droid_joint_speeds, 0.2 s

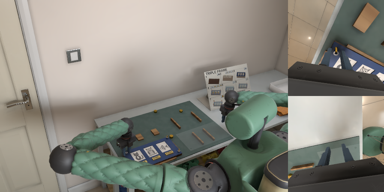R joints 93 79 -97 129 -93 85 -40, 568 -410 71, 1 0 -100, -100 1 -1, 36. L joints 112 59 -124 121 91 -71 74, 645 301 39, 0 0 -100, 25 -97 0, 29. Torso joints 499. Base. Camera -443 774 1188, 74 -40 -53, -47 -88 1

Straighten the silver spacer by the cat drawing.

[0.00, 0.00, 0.00, 0.00, 0.00, 0.00, 0.00, 0.67, 0.00, -0.01, 0.00, 0.00, 0.00, 0.00, 0.00, 0.90, 0.000, 0.000, 0.000, 0.00]
